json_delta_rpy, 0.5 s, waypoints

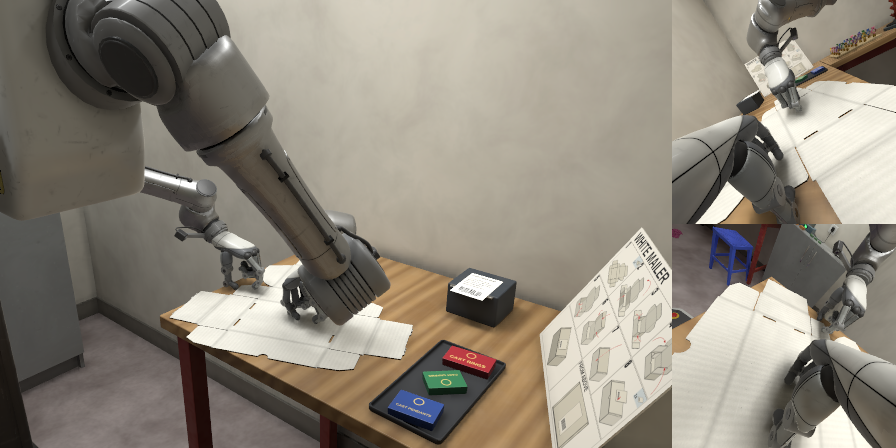R 526 -22 10, 0 -20 -98, -1 98 -20, 23, tips 15 23 122, 17 76 122, 6 47 80, -11 43 71. L 548 198 9, -4 -26 -96, -33 91 -23, 25, tips 15 -22 122, 17 -78 123, 7 -47 80, -11 -44 71. Base. Camera -252 -733 618, 73 59 -34, 63 -78 1

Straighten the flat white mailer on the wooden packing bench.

{"right": {"position": {"x": 0.0, "y": -1.4, "z": -2.0}, "rotation": {"roll": -0.3, "pitch": 0.0, "yaw": 0.0}, "grip": 0.25, "thumb": {"thumb_x": 0.5, "thumb_y": -0.1, "thumb_z": 0.0}, "index": {"index_x": -0.9, "index_y": 5.6, "index_z": 3.1}, "middle": {"middle_x": 0.0, "middle_y": 0.1, "middle_z": 0.0}, "ring": {"ring_x": 0.0, "ring_y": 0.0, "ring_z": 0.1}}, "left": {"position": {"x": 34.1, "y": -8.1, "z": -0.1}, "rotation": {"roll": -0.1, "pitch": 0.0, "yaw": -10.0}, "grip": 0.22, "thumb": {"thumb_x": 0.1, "thumb_y": -1.7, "thumb_z": 0.0}, "index": {"index_x": -0.6, "index_y": 0.2, "index_z": 0.5}, "middle": {"middle_x": 0.0, "middle_y": -0.4, "middle_z": -0.1}, "ring": {"ring_x": 0.0, "ring_y": -0.1, "ring_z": 0.0}}, "base": {"forward": 0.1, "left": -0.1, "turn_left": 0.0}}
